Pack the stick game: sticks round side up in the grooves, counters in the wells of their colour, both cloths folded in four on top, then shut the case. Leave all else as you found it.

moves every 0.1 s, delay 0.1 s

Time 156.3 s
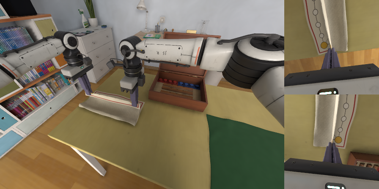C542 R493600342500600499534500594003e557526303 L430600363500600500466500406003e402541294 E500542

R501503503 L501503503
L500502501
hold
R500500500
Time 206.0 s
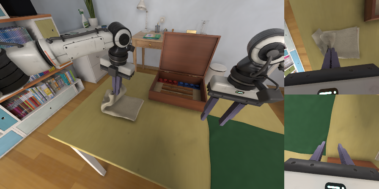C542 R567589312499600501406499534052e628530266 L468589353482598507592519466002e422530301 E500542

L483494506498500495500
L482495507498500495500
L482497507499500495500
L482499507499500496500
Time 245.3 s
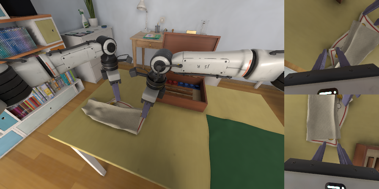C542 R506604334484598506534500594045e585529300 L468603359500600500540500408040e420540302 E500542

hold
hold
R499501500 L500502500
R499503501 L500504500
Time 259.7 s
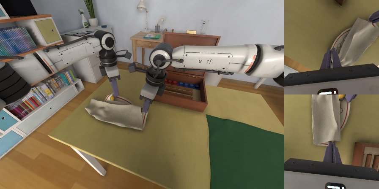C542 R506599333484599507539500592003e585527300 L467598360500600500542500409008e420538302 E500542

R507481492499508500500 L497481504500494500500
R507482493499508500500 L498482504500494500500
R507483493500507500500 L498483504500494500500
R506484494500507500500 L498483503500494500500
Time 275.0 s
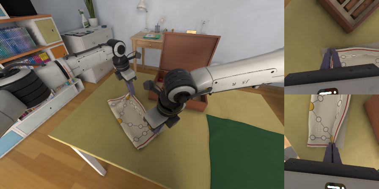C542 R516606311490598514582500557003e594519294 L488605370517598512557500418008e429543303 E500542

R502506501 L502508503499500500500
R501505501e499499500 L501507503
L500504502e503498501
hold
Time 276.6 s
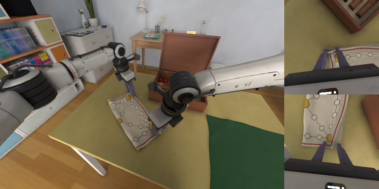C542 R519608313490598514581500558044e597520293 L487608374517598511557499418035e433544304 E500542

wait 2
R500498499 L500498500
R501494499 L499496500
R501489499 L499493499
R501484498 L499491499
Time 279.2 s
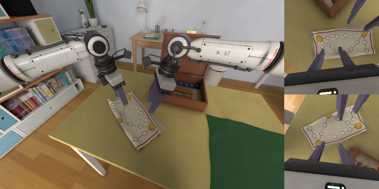C542 R511594335473596497494502600056e593527297 L478593343515598511558501418056e406539296 E500542

R495499512500484502500 L496499482
R495499512501484501500 L497500482e490496494
R495500512501484501500 L498503482
R495501512501485502500 L500506483
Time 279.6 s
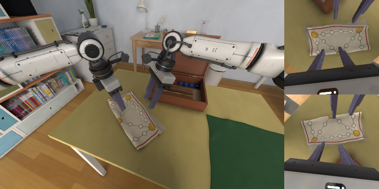C542 R509593340472596490470501595056e587530299 L476593335514598511558501418056e402538293 E500542

R493507512500485501500 L502510487
R492512510500486500500 L503512490499500501500
R491513508501489500500 L503512492
R493512506501491500500 L503509494
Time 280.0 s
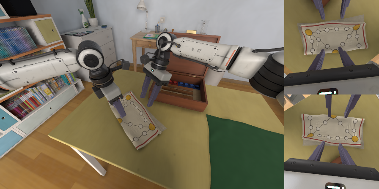C542 R506597345474595484450501587056e578533302 L477598330514599510558501418056e400539292 E500542

R495510504501494500500 L502506497
R497506503500496500500 L502504498
R499503502
hold
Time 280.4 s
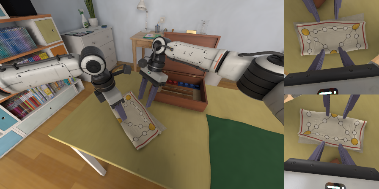C542 R504600346475595482443501582056e572536304 L478600328514599510558501418056e400541293 E500542

hold
hold
R499500499501500500516 L500501500500500500516
R499501499 L500502500
R498503498 L501504500
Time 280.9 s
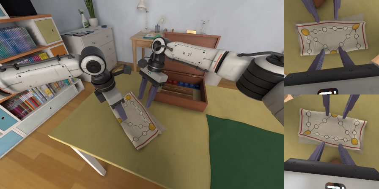C542 R503600346475595483442500582056e572536304 L478600328514599510558501418056e400541293 E500542

R497505497501500499500 L502505500500500499500
R496506497 L502506500
R495505497501500498500 L501507500
R496506496501500498500 L502507501
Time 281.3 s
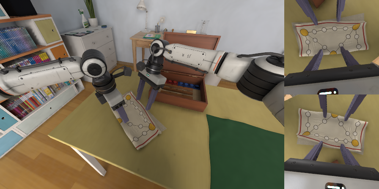C542 R502602345476596484442499582072e572536304 L479602328514598510558500418072e400542293 E500542

R496506496501500499500 L502507501
R496507497501500499500 L502507500
R496507498 L501507500
R497507498 L501507500
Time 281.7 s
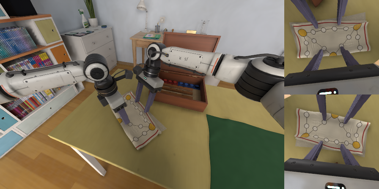C542 R500605343478597485442500582072e571537304 L480606329514598510558500418072e401544293 E500542

R499506498 L501506501
R499505499 L501504501
R499503500 L500502500
L500501500
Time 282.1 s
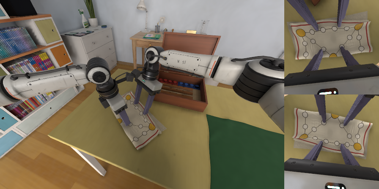C542 R500608343479597485442500582072e571538304 L480608329514598510558500418072e401545293 E500542

hold
hold
R500501500 L500501500
R500503500 L501503500
R499504499 L501504501
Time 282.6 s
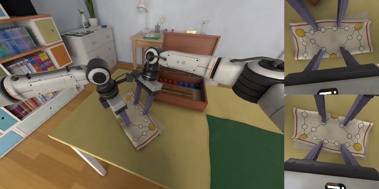C542 R499608343479597485442500582072e571538304 L480608329514598510558500418072e401545293 E500542

R499504499 L501504501
R499504499 L500505500
R499505499 L500505500
hold
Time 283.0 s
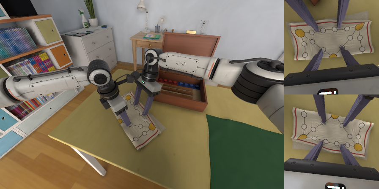C542 R499609343479597486442499582072e571539304 L480609329515598510558500418072e401546293 E500542

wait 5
R499505500500500500492 L500505500500500500493
hold
hold
hold
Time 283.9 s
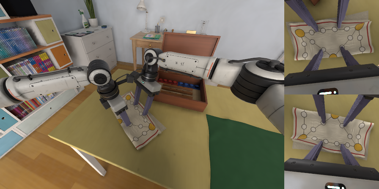C542 R499609343479597486442500582072e570539304 L480609329515598510558500418067e401546293 E500542

hold
hold
R500505500500500501494 L500504500500500500493
hold
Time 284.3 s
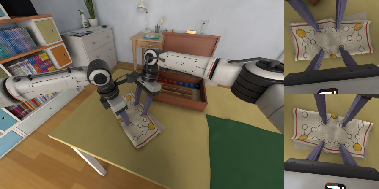C542 R499609343479597486442500582065e570539304 L480609329515598510558500418065e401546293 E500542

L499505501
R500505500
R500505500500500500494 L499505500499499500494
hold
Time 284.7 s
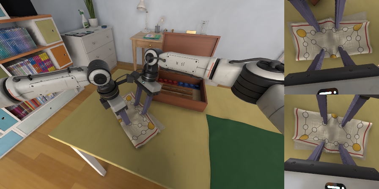C542 R499609343479597485442500582054e570539304 L481609329515598511557500418053e401546293 E500542

hold
L500506500
R500505500500500500493 L500505500500500501494
hold
hold
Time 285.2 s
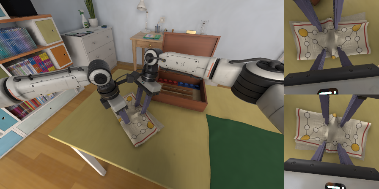C542 R499609343479597485443500582047e570539304 L481609330515598511558500419047e402546294 E500542

R500506500 L499506500
R500506500500500500494 L499506500499500500493
hold
R500505501 L499505500
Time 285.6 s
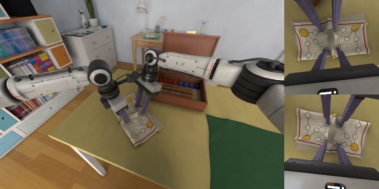C542 R499609343479597485443500582041e570539304 L481609330515598510558500418041e401546294 E500542

hold
R500506501500500500493 L499505500500500500494
L499506500
hold
hold
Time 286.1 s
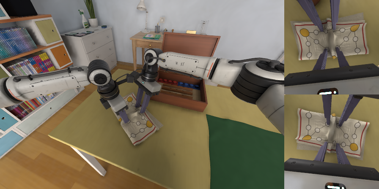C542 R499609343479597485442500582035e570539304 L481609330515598511558500418035e401546294 E500542

R500506500500500500493 L499505500499500500493
hold
hold
hold
R500505500500500500494 L499506500500500501494
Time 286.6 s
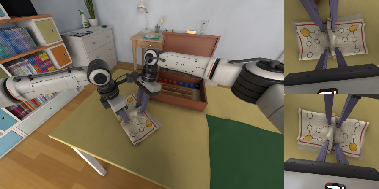C542 R499609343479597485442500582029e570539304 L481609330515598510558500418029e401546293 E500542

hold
R500506501
L499505499499500500500
R500506501500500500492 L499505499499500500493
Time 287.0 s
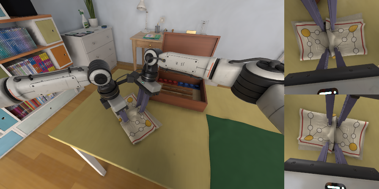C542 R499609343479597486442500582024e570539304 L481609330515598511558500418023e401546294 E500542

L499506500
hold
hold
R501506501500500500492 L499506500499500500491
R501506501500500500492 L499506500500500500491
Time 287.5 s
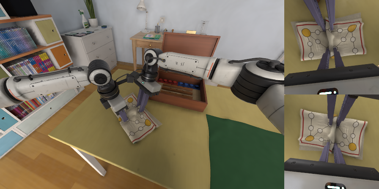C542 R499609343479597486442500582009e570539304 L481609330515598510558500418009e401546294 E500542

R501506501500500500495 L499506500500500501495
R500506501500500500495 L499506500499500501495
hold
hold
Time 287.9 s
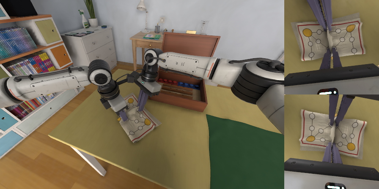C542 R499609343478597486442499582005e570539304 L481609330515598510558500418005e402546294 E500542

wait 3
L498505500500500500490
hold
L498506500
hold
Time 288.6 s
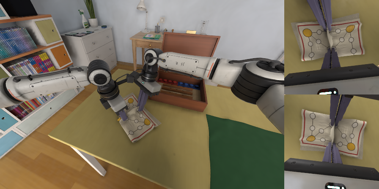C542 R499609343478597486442499582005e570539304 L481609329515598511557500418003e401546294 E500542

R501506501
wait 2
R501501501 L498502500
R501497501 L498497500
R501493501500501500490 L499493500
R501490500 L500490500
R501490500 L500490500
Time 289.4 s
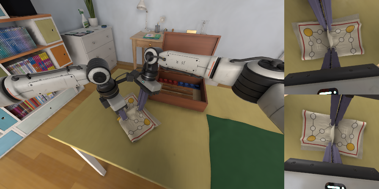C542 R499607342478597485443499582004e571538304 L481608329515598510558500418003e401545293 E500542

R500490500 L499490500
R500489500 L500490499
R500489500 L500490500
R500490501 L500490500
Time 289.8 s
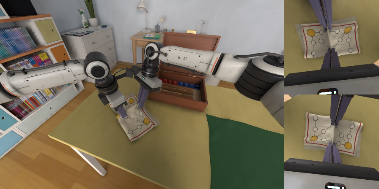C542 R499603342478597486443499582004e571536304 L480603329515598510558500418003e401543293 E500542

R500492501 L500491500
R500495500 L500494500
L500498500
hold
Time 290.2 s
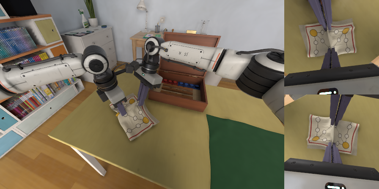C542 R499599343478597486443499582004e571534304 L481599329515598510558500418003e402542294 E500542

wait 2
R501498500500498499500 L500498500500499501500
R501495500 L500495500
R500489500 L499489500
R500484499500501500500 L499484500499501500500
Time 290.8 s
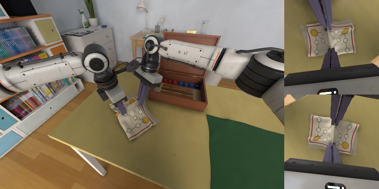C542 R499598343479597485442500581004e570533304 L481598329514598511558500419003e402541294 E500542

R501481499 L499480501499502500500
R501479500500502500500 L500479501500502500500
R501477500499503500500 L500478500500502500500
R501477499 L499477501500502500500
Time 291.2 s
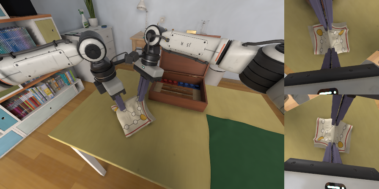C542 R499590342479597486443500582004e570529303 L480590329514599510557500418003e403538294 E500542

R500477499500502500500 L499477501500502500500e502486500
R501478499500503500500 L500477501500503500500
R503478499501504500500 L501478501500504501500
R505479499501505501500 L503479501501505501500
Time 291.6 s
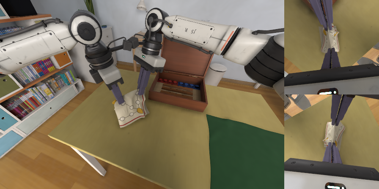C542 R499580342478597486446500584004e570525302 L480580330515598509554500416003e404532294 E500542

R509480498502507502500 L506481503503507502500
R513482498504509502500 L509482504504509502500
R517483498505511502500 L513483506505512503500
R518484497506513502500 L514484507506513503500
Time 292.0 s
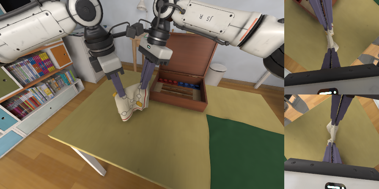C542 R503571341475597493456495590004e578520300 L483571331514598511544504410003e408528296 E500542

R518484497506513502500 L514485507507513502500
R518484496506513502500 L515484507507513502500
R518485496506513502500e527488484 L515484507507513502500
R518485497507513501500 L516484507507513501500
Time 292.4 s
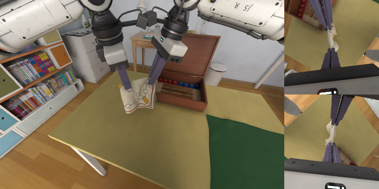C542 R511564340472596507474485596004e591516295 L489564334513598518525514404003e414524298 E500542

R518486498507513501500 L517486507507513500500
R519487498507513501500 L517488508507513500500
R521490499507513500500 L519490509508513501500
R521493500507513500500 L521493511509513500500e509495501
